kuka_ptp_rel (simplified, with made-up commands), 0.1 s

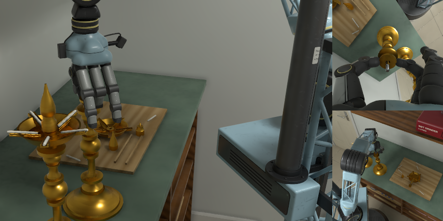R joints -28 21 47 110 -18 57 -104, 292 530 302, 0 1 -100, -99 -11 0, 37, tips 0 -31 158, 30 95 176, 0 29 160, -30 96 176. Torso joints 546. Base. Camera -689 796 756, 81 -39 -43, -42 -91 3

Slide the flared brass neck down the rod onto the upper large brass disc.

GRIP(36.4)
SET_thumb({thumb_x 0.0, thumb_y -1.0, thumb_z -1.0})
SET_middle({middle_x 0.0, middle_y 1.2, middle_z 1.0})
